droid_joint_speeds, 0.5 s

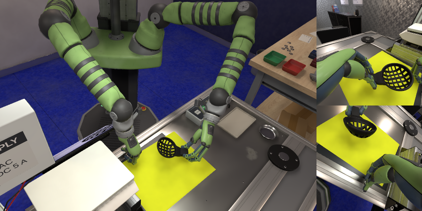R joints -17 78 19 64 -48 46 11, 641 132 821, -30 -31 -90, 64 64 -43, 16, tips 15 26 146, 23 56 143, 6 57 144. L joints 64 53 45 105 -95 4 67, 649 374 865, 11 -55 -83, -98 -21 1, 29, tips 15 -18 147, 23 -60 144, 7 -63 145. Torso joints 528. Camera 1203 211 1625, -73 4 -68, -2 100 8

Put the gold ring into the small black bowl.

[0.00, 0.03, -0.01, -0.03, 0.00, -0.01, -0.01, 0.87, 0.000, 0.000, 0.000, 0.000, 0.000, 0.000, 0.000, 0.000, 0.000, 0.00, 0.00, 0.00, 0.00, 0.00, 0.00, 0.00, 0.88, 0.000, 0.000, 0.000, 0.000, 0.000, 0.000, 0.000, 0.000, 0.000, 0.000]
